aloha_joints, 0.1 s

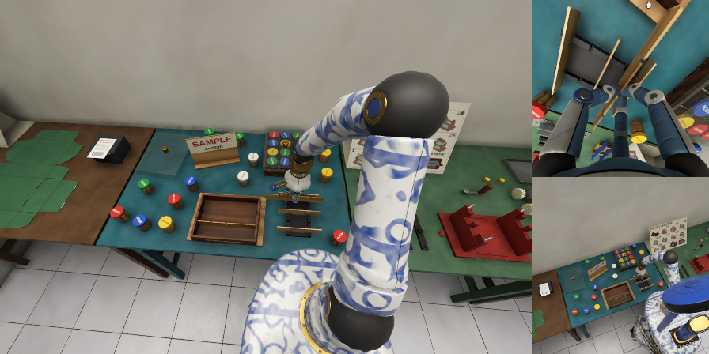R joints 6 33 21 121 -24 30 33, 439 85 90, 0 0 -100, 100 0 0, 0, tips 0 -8 146, 5 4 146, -5 4 146. Torso joints 580. Base. Camera 12 156 795, 58 5 -81, 8 -100 0
[0.096, 0.574, 0.374, 2.114, -0.414, 0.522, 0.582, 0.00, 0.000, -0.008, 0.146, 0.005, 0.004, 0.146, -0.005, 0.004, 0.146, 0.580, 0.000, 0.000, 0.000]

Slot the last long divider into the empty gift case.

[-0.021, 0.555, 0.386, 2.097, -0.384, 0.559, 0.679, 0.19, 0.000, 0.016, 0.130, -0.022, -0.012, 0.122, 0.022, -0.012, 0.122, 0.580, 0.000, 0.000, 0.000]
